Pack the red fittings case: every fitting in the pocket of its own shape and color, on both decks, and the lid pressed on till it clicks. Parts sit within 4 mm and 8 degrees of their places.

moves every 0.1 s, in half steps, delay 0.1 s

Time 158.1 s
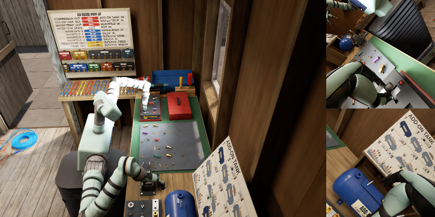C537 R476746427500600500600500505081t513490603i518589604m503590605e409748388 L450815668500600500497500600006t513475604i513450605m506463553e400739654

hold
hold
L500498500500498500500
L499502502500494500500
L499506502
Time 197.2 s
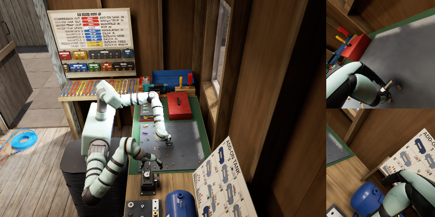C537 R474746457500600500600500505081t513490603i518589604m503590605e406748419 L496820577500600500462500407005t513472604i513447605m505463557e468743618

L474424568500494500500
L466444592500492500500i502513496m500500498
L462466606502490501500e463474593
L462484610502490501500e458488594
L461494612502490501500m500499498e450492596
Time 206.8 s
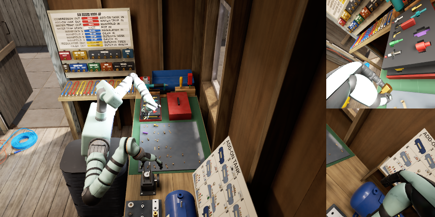C537 R473746457500600500600500505081t513490603i518589604m503590605e406749419 L452811645500600500582499442007t513476604i513450605m506463556e423741680

L493478576500422500500t501487497i502512496m500500498
L493486576502424501500t501487496m500500498
L492492573502424501500m500499498
L492496570500424500500i502513495
L492498570500424500500
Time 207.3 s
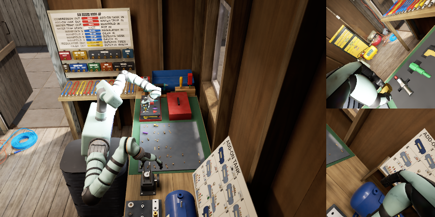C537 R473746457500600500600500505081t513490603i518589604m503590605e406749419 L451807666500600499599500514006t513475604i513450606m506462553e408739684

L493498571500424500500
L492498573502424501500
L492498573503426499500
L491496575501424498500
L490496576501424498500
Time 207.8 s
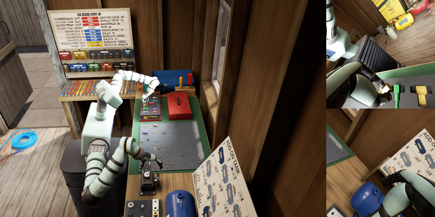C537 R473746457500600500600500505081t513490603i518589604m503590605e406749419 L450807686500600499563500577007t513475604i513450605m506462553e402739684

L491500579502426501500
L493510576502428501500
L494522567501436498500
L495530542501460498500
L498532515503482499500
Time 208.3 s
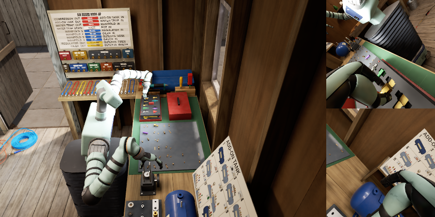C537 R473746457500600500600500505081t513490603i518589604m503590605e406749419 L449811706500600499502501600007t513475604i513450605m506462553e402742685

L498518503
hold
Lt502491498i501508497
L498496496t502495499i500505499
Lm500501501
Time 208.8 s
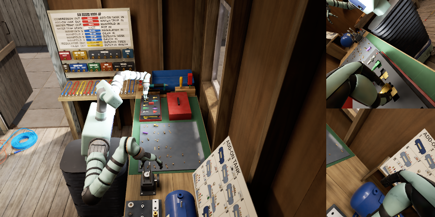C537 R473746457500600500600500505081t513490603i518589604m503590605e406749419 L449815707500600500497500600007t513475604i513450605m506462553e402743685

hold
L498500499500496496500i501506498m500501502
L497502498501494491500
L497506498500496493500
L497510498
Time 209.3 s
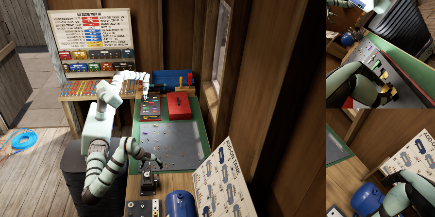C537 R473746457500600500600500505081t513490603i518589604m503590605e406749419 L448816707504600501495500600007t514476604i513450606m506463554e401742685

L498510499
L498506499
hold
L498500499t499493498i501506498
Lt499491498i501508498m500500499
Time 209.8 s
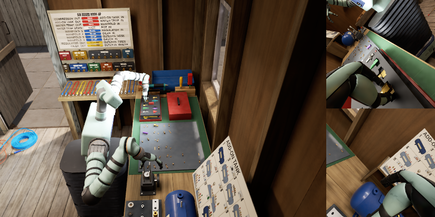C537 R473746457500600500600500505081t513490603i518589604m503590605e406748419 L448818707504600500495500600007t514476604i513450605m506463555e401743685

Lt500490497i502509497m500499499
Lt500492498i501507498
L500500500503500499500t500497499i500502499m500500501
Lt501501500i500499500
L500500500503500499500t501502500i500498500
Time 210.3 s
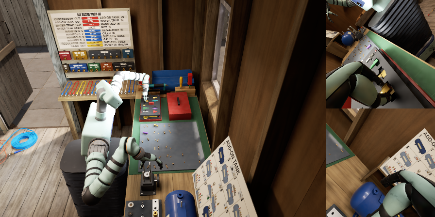C537 R473746457500600500600500505081t513490603i518589604m503590605e406749419 L448818707505600501495499600008t513476604i513450605m506462554e401743685

L500500500504500500500t501502500i500497500
L500498500t500502500i499497500
L498492499t500505500i499491500m500500501
L499470494t499508500i499485500m500499503
L501448484500502500500t499505500i500489500
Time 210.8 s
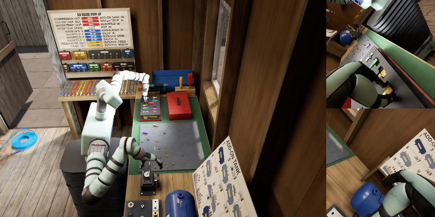C537 R474746457500600500600500505081t513490603i518589604m503590605e406749419 L449817707504600503495497600015t514481604i513444605m506463555e399741685

L501448449500504500500i500495500m499501506
L505462413499508502500
L507478394497510501500
L508492385497512501500m500500502
L508496382496512502500e487498499
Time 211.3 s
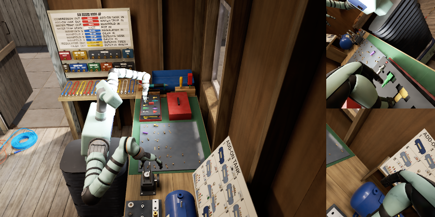C537 R473746457500600500600500505081t513490603i518589604m503590605e406748419 L450807687504600503501497600022t513485604i513436605m505464561e390733683

L509496380496512502500
L509498380497514501500
L509498380497514501500
L509496380496514502500
L509498380496514502500
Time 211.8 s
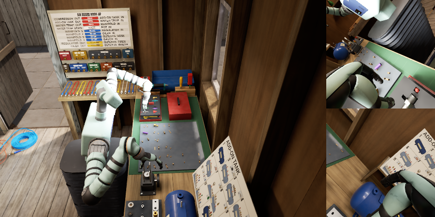C537 R473746457500600500600500505081t513490603i518589604m503590605e406748419 L452807654502600502514497599022t513485604i513436605m505463562e392734683

L509500380497514501500
L508500382497512501500
L507512387496512502500
L507528394496512502500e590530492
L505544420497508501500e576530491
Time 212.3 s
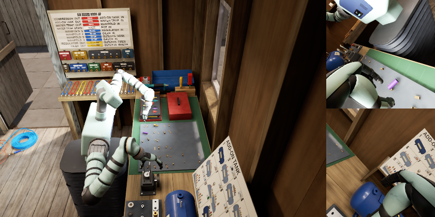C537 R473746457500600500600500505081t513490603i518589604m503590605e406748419 L454810622500600501526499596022t513485604i513436605m505463562e411741683

L502556452498506499500
L499550476498504499500
L498536492
L498518499
L497504501
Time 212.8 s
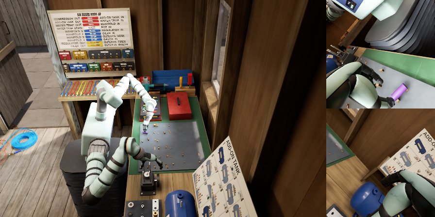C537 R473746457500600500600500505081t513490603i518589604m503590605e406749419 L455822613500600500530500595022t513485604i513436605m505463562e420747682

hold
hold
L492510502t500497500i500502500
L485522505t500495500i500504500
L486526503i500504500
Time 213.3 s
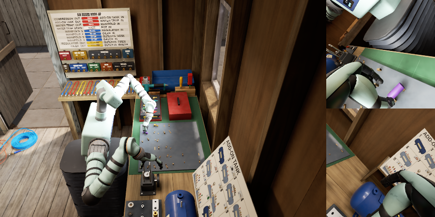C537 R473746457500600500600500505081t513490603i518589604m503590605e406749419 L454825613500600500530500595020t513483604i513438605m505463562e419748682

L491526504t500496500i500504500
L494520501t500496500i500504500
L497512501t500496500i500504500
L497504501500500500500t500496500i500504500
Lt500496500i500504500
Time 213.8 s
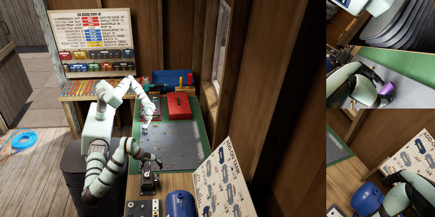C537 R474746457500600500600500505081t513490603i518589604m503590605e406748419 L452830614500600500530500595011t513477604i513443605m505463562e420750682

Lt499496500i500504500
L500498500t499496500i500504500
Lt499496500i500504500
Lt500499500i500504500
Lt500499500i500501500
